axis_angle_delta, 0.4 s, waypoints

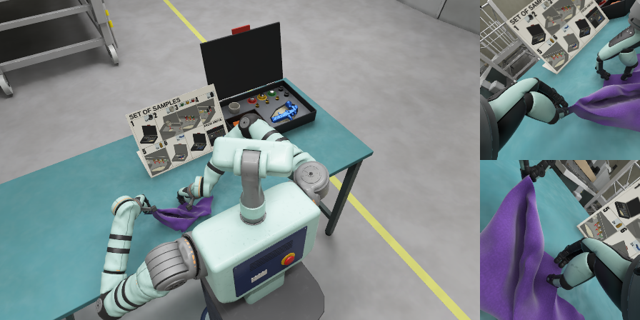R 430 63 16, -3 7 -100, 95 33 -1, 24, tips 13 21 104, 18 57 105, 4 57 105. L 429 212 88, -5 -21 -98, -97 24 0, 0, tips 13 -35 103, 17 -47 105, 3 -44 103. Base. Camera -364 270 1180, 57 -34 -75, -51 -86 0

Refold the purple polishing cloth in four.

right position: 0.0 0.0 -0.2; gripper: 2.4; thumb: 0.0 0.0 0.0; index: 0.0 0.0 0.0; middle: 0.0 0.0 0.0
left position: 0.0 0.0 0.0; rotation: 1.00 0.03 -0.07 0.1; thumb: 0.2 -1.4 -0.6; index: -0.1 1.2 -0.5; middle: 0.0 0.2 -0.1
base: 0.0 0.0 0.0
